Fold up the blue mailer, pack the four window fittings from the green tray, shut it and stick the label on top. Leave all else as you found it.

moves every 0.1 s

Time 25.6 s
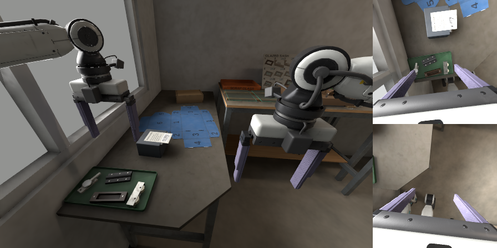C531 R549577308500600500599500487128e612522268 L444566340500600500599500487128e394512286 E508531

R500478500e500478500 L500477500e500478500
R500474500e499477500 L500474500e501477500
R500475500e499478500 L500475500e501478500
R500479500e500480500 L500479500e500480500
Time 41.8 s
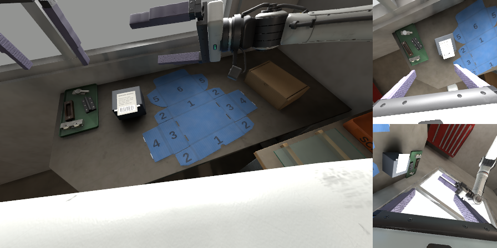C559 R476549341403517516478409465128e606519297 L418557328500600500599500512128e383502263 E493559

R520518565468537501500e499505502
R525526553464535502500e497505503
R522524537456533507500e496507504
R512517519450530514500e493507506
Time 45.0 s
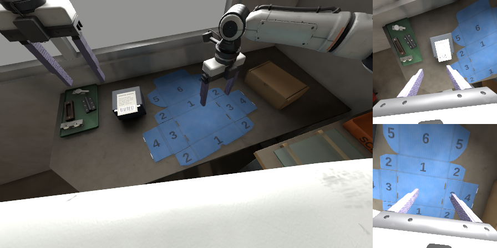C559 R528610347500600500587500550096e591533307 L429574329500600500598500522068e384506267 E493559

R500526500 L535554503501491499460e512512519
R500526500 L536553502501491499460e515514522
R499525500 L536553502500491499462e518516524
R500524500 L535554503500490499500e521518525
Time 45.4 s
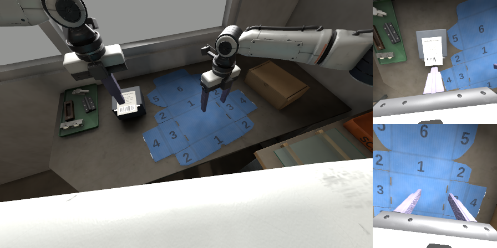C559 R528621347500600500587500550090e590538307 L445598330501600500593500536000e392511277 E493559

R501522500 L535554503501490499500
R500518500 L534553503501491499500
R500514500 L531551503501491499500
R500512500 L527550502501494498500
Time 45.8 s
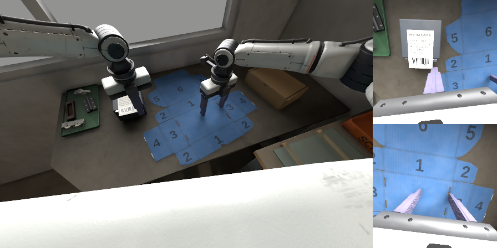C559 R528629347500600501587500550090e590542309 L455612332498600501588501548000e402519288 E493559

R500501503 L499502503499501500510 B500500500
L499503502499501499505
R500497501
hold
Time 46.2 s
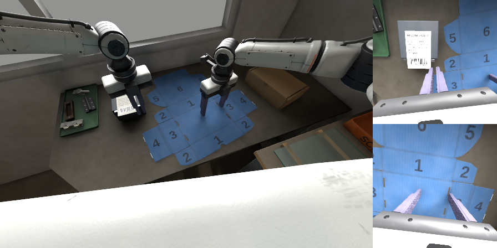C559 R528628347500600500587500550090e589542307 L455611331497600501588502547007e402518287 E493559

hold
L498504502
L498503502
L498502501
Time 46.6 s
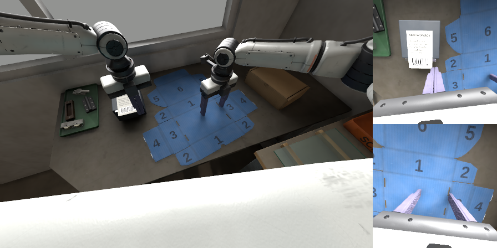C559 R528628347500600500587500550090e590542307 L455611331498600500588502548000e401518287 E493559

hold
L498501500
L498500500
L498499500
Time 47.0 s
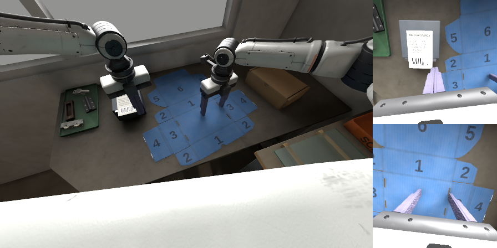C559 R528628346500600500587500550090e590542307 L455611331498600501588501547000e401518286 E493559

R500498500 L501499500
R500495500 L505498500500499499500
R500495499 L512500501500499498500
R501498499499500499500 L516505502500499497500
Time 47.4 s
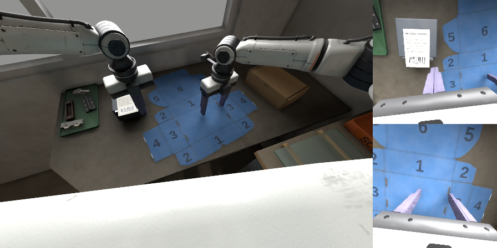C559 R528626346500600500587500550090e590541307 L458611331500600501588500548000e402519287 E493559

R501503500 L514517501500499498500
R500509500500500500500 L508531501
R500512500 L504537501e508518507
R500511500 L501535500e506516505
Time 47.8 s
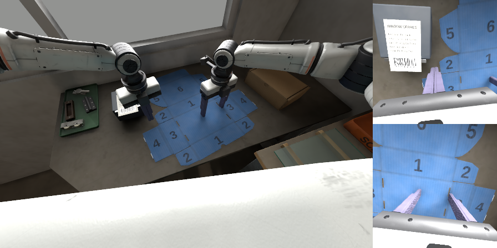C559 R528629346500600500587500550090e589543307 L462625331501600500587499549000e406525290 E493559

R499509500 L500527500e504512503
R499511500 L500518500
L500509501
hold
hold
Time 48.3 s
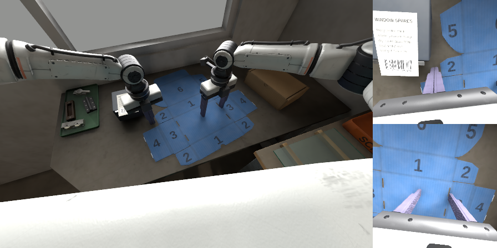C559 R528630347500600500587500550090e589543308 L462630332501600501587499549000e407529292 E493559

L504503503
L508501506
L509501507
L506500505
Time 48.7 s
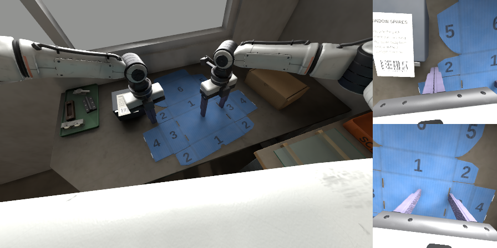C559 R528629347500600500587500550090e589543308 L464630333500600500587500549000e409530293 E493559

L504497504
L503492503
L505485504
L508479505
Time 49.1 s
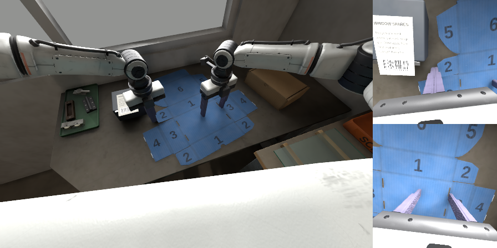C559 R529629347500600500587500549090e589543308 L464627333500600500587500549000e409528293 E493559

L513475507
L518474510
L524478514e517489505
L527485516
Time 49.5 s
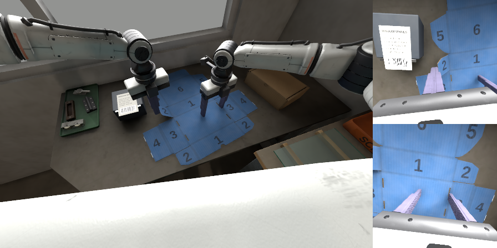C559 R529630347500600500587500549089e589543308 L470616337501600500587499549000e414524294 E493559

L529497516501500498500
L527507515501500497500
L525515516502500496500
L524521515503500495500
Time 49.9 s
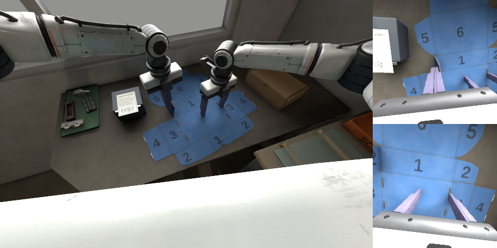C559 R528630347500600500587500549089e589543308 L482618343504600502587495549000e424528297 E493559

L519527511504500495500
L512529508503500495500e504516501
L506519505
L501506502
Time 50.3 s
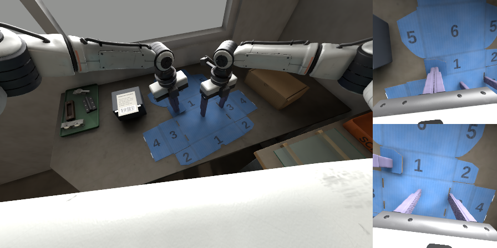C559 R528629347500600500587500549089e589543308 L488628346511599506586488549000e427534298 E493559

L496493499499500503500
L491483496497500506500
L483474489496500506500
L478471481497500505500
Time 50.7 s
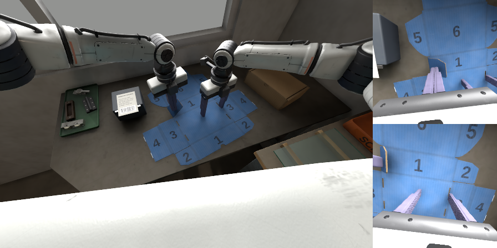C559 R528629347500600500587500549089e589543308 L484621344504600502587495549000e426529298 E493559

L481480469498500503500e475477492
L490493457e476480491
L500504448e484486493
L508510443
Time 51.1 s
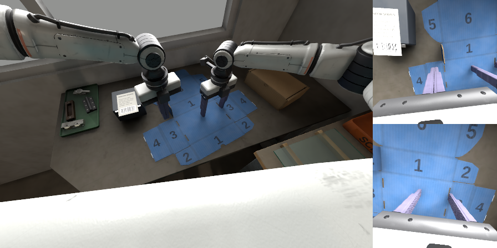C559 R528630347500600500587500549089e589543308 L480616326502600502587498549000e416520294 E493559

L511512441
L512512443
L511513444e511499503
L510514447e513499504
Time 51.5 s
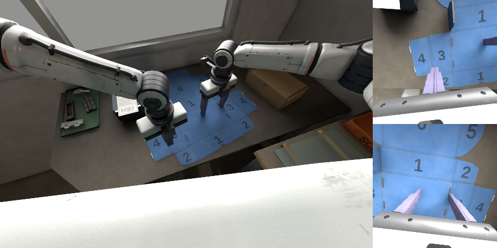C559 R528629347500600500587500549089e589543308 L484621300501600502587498549000e417519294 E493559

L508517460
L505520474
L503518488
L501514497
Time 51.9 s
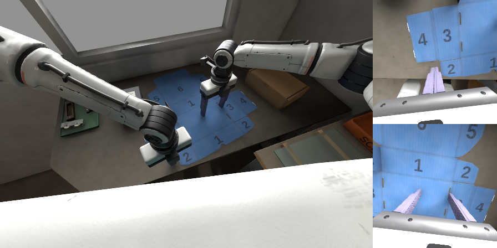C559 R528629347500600500587500549089e589543308 L487628287501600501587498549000e422523296 E493559

L500508501
hold
L500502501
hold
L501502502
L504501504
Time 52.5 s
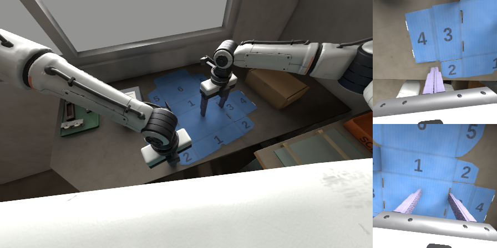C559 R528629347500600500587500549089e589543308 L487630287501600501587498549000e423524297 E493559

L508501506
L508500506
L506500505
L503497503
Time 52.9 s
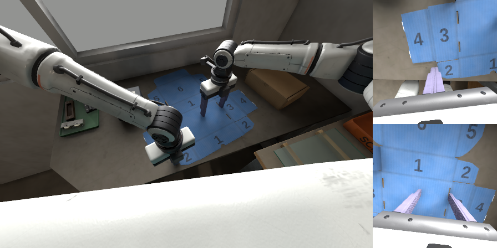C559 R528629347500600500587500549089e589543308 L489630288501600500587499549000e425524297 E493559

L503492503
L504485504
R500511499 L506480505
L511476508e504484498
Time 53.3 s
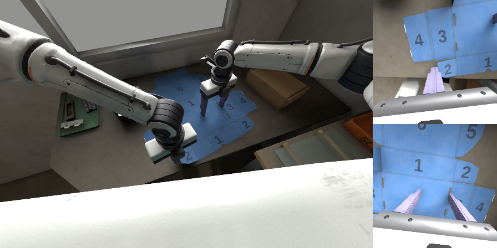C559 R528629347500600500587500550089e589543308 L491624289501600500587499549000e424521297 E493559

L516475511
L522478514
L526485516
L528497518501500498500
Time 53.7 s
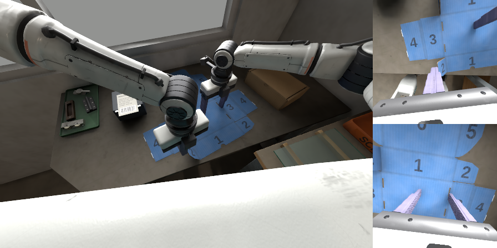C559 R528629347500600500587500550089e589543308 L498614293501600500587499549000e429517297 E493559

L529509518502500497500
L527517516502501496500
L524520515503501495500
L518526511503500494500e511514502
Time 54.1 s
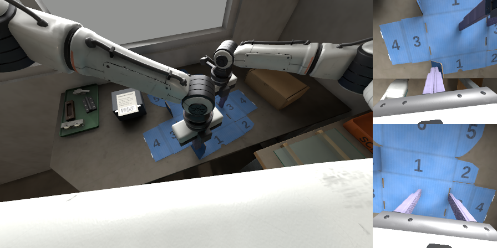C559 R528629347500600500587500550089e589543308 L510620300506600503587493549000e437523299 E493559

L512529508503500495500e507515502
L506519504
L501505502
L496492499498500502500
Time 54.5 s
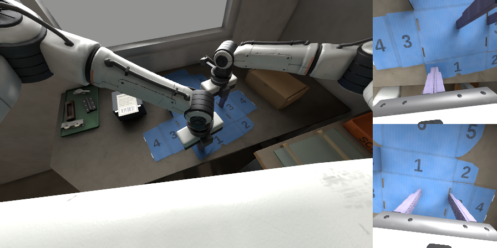C559 R528630347500600500587500550089e589543308 L513628302510599506587488548000e439527299 E493559

L490482496497500505500
L478474492497500506500
L466471488497500505500
L454482491498500503500e462479492
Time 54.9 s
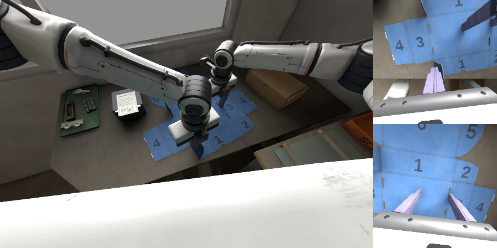C559 R528630347500600500587500550089e589543308 L504617298503600502587496549000e433520298 E493559

L445496497
L439507502
L437513505
L438516506e449503478
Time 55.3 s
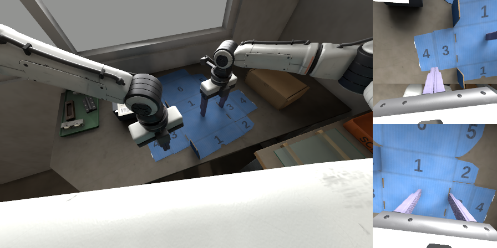C559 R528629347500600500587500550089e589543308 L478618298503600502587497549000e409518291 E493559

L443517507499500501500
L456519506
L470522503
L485519502
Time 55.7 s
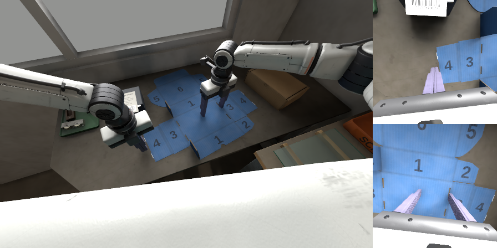C559 R528629347500600500587500550089e589543308 L458627299503600501587497549000e394521283 E493559

L495514502e499511501
L500508502e499508501
L500503501
hold
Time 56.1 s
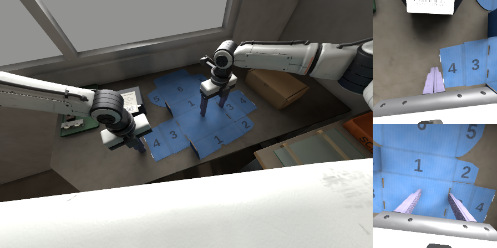C559 R528629347500600500587500550089e589543308 L457630300502600501587498549000e393524283 E493559

hold
L505501503
L509501504500499500500
L510501505500499500500
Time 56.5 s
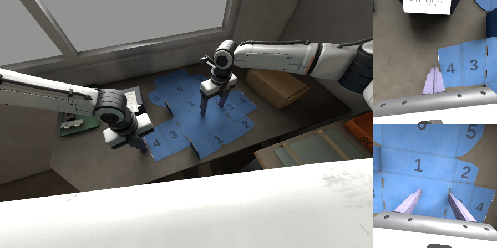C559 R528629347500600500587500550089e589543308 L459630300501600501587498549000e395524284 E493559

L507500504
L504497503
L502492502
L502485502
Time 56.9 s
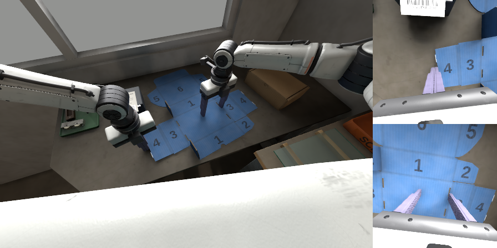C559 R528629347500600500587500550089e589543308 L460627301501600501587498549000e396524285 E493559

L505479504
L511475507
L517473511
L524477514e517486508
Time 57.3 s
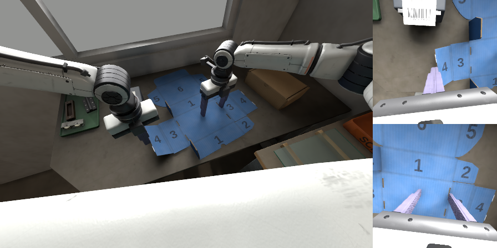C559 R528629347500600500587500550089e589543308 L465616304501600500587499550000e398519285 E493559

L528483517
L532495519
L531507518501500499500
L514518509503500495500
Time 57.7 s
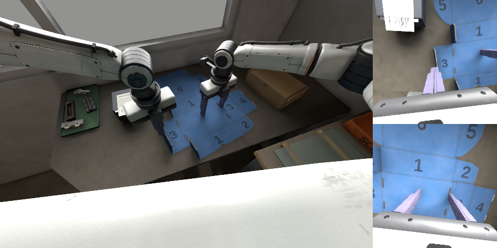C559 R528630347500600500587500550089e589543308 L477614311503600503587496549000e408517291 E493559

L494527498504500491500
L487534494503500493500
L494528497e492513498
L499511500e501503501
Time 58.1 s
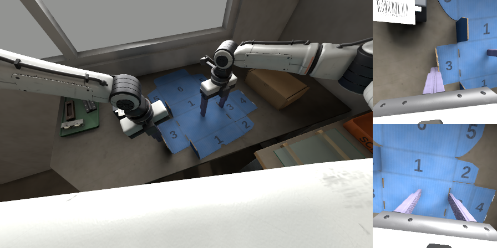C559 R528630347500600500587500550089e589543308 L474625309511599506586487549000e401524288 E493559

L500495501e502496500
L503485503e501491499
L508477505e504487500
L515475510e510486503
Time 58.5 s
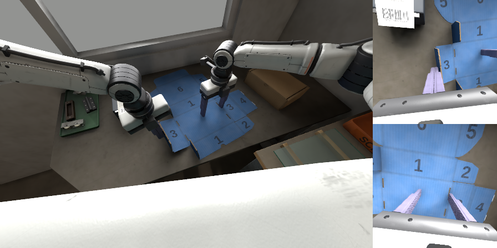C559 R528630347500600500587500550089e589543308 L476617310511599506586488549000e402520288 E493559

L523476514
L531480519
L531485519
L509489506
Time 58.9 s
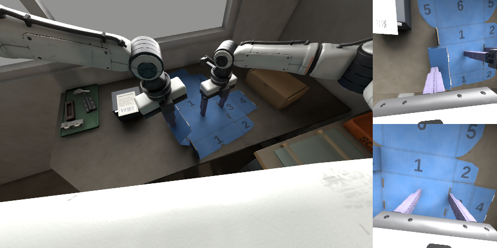C559 R528629347500600500587500550089e589543308 L487609316510599506586488549000e412517292 E493559

L484490492
L471485486
L472480486e473486481
L486475493499500502500e489483488
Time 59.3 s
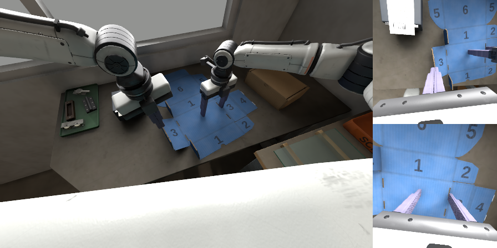C559 R528629347500600500587500550089e589543308 L477601311510599506586488549000e402512286 E493559

L499475500497500503500e506486498
L504484502
L501495502499500501500
L500501501
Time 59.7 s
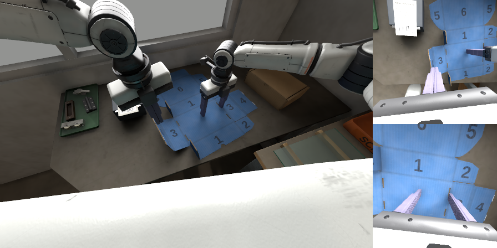C559 R528629347500600500587500550089e589543308 L478595311508600504586491549000e403508285 E493559

hold
R500510499 L501502502500500500513
R500503500 L507505508500500501500
R502494502499500500483 L516510515499500502540
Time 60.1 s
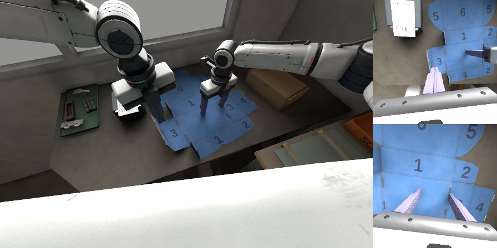C559 R529629347500600499587500550090e589543307 L480596313507600504587492549000e405509286 E493559

R508484513 L528517524498500503540
R515479526500500500460 L538522531498500503540
R522488539500500501460 L542527535498500504540
R526498548500500501460e487499505 L539532534499500504540e558525516
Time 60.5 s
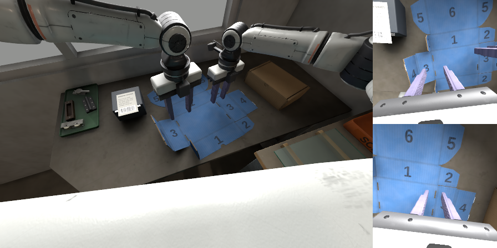C559 R536623360499600499587501550032e589541308 L496606326501600500587499550067e426517296 E493559

R527504549500500500468e479502507 L529540525500500502533e545527510
R526504547500500500479e472506508 L518546515e529531507
R520511536e470510507 L509546508501500500500e517528504
R514516525501500500500 L502542503
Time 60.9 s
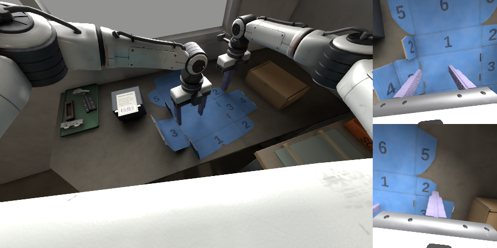C559 R546626378498600497587503550000e577543311 L503625332499600499587501549090e442529299 E493559

R507517513 L500530501
R502513505 L500517500
R500509501 L499512500
hold
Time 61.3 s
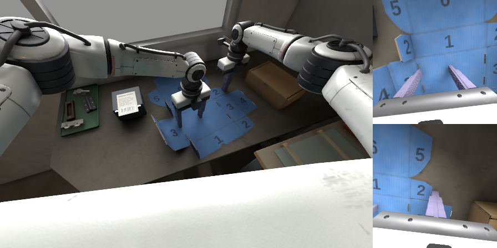C559 R547630380499600499587502550000e572547312 L503629333500600500587500550089e443534300 E493559

hold
R497503500
R494502499
R492502498
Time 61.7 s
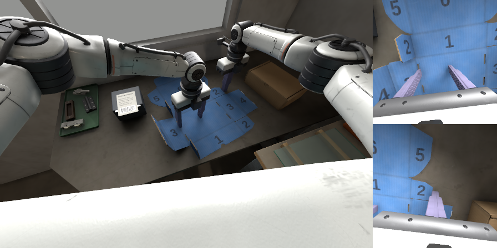C559 R547630380500600499587501549000e572546312 L503629333500600500587500550089e442533299 E493559

R491502497
R491499497
R491494497
R490486496
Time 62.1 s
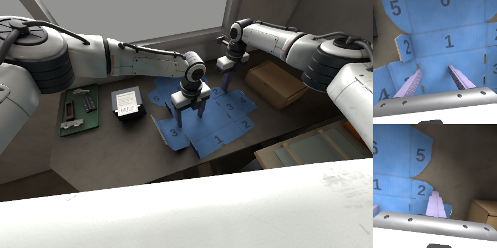C559 R546628380501600500587499549000e573545312 L503629333500600500587500550089e442533299 E493559

R487481495
R482478492
R477477490
R472481486
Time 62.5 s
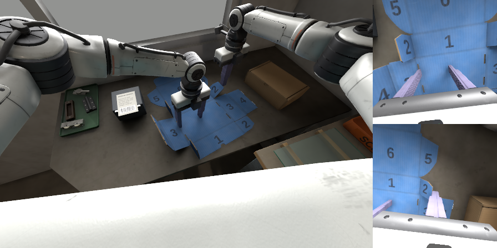C559 R541617377500600500587500549000e576540312 L503629333500600500587500550089e442534300 E493559

R469488485e502490499
R468501484498499503500e497496501
R469513484498499503500
R472521485497500504500
